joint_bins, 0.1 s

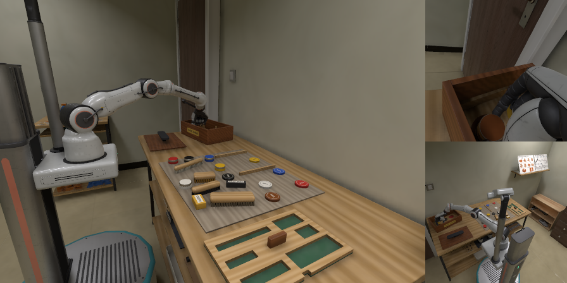R joints -25 66 42 22 58 -55, 743 480 49, -22 17 -96, 62 78 0, 28, tips 21 33 177, 21 99 178, 9 64 88, -15 61 80, -31 59 72. Torso joints 478. Base. Camera 203 -1056 440, 40 87 -29, 91 -41 1

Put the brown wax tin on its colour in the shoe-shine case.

128 128 129 129 127 128 24 128 128 128 128 128 128 128 128 128 128 128 128 128 128 128 128 128 128 128
